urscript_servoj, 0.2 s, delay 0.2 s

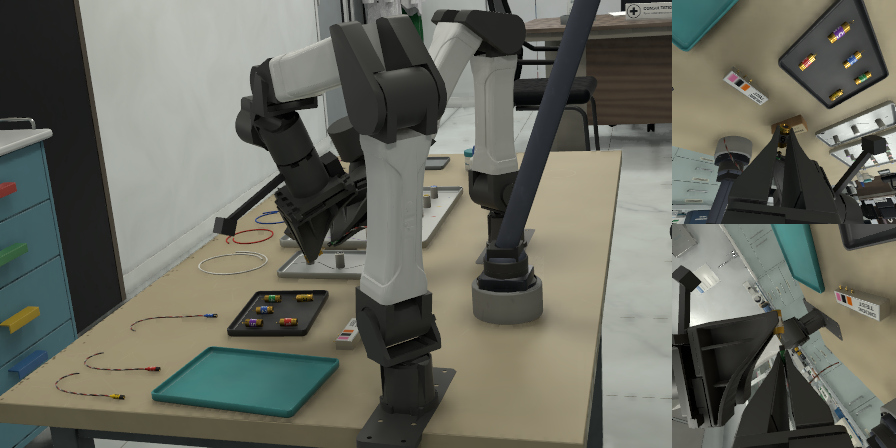R joints 52 -2 146 -33 36 -87, 222 83 933, -29 94 -21, -26 -29 -92, 5. L joints 38 -8 112 71 66 -100, 252 116 922, -18 -37 -91, 68 -71 16, 11. Camera -271 1294 1333, 36 -89 -28, -93 -35 -9
servoj([0.9013, -0.0392, 2.5397, -0.5721, 0.6350, -1.5207]) # right
rq_move(238) # right
servoj([0.6553, -0.1449, 1.9502, 1.2414, 1.1563, -1.7367]) # left
rq_move(218) # left

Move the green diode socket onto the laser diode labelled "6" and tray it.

servoj([0.8971, -0.0127, 2.5252, -0.5837, 0.6276, -1.5239]) # right
rq_move(255) # right
servoj([0.6549, -0.1450, 1.9503, 1.2413, 1.1591, -1.7367]) # left
rq_move(252) # left
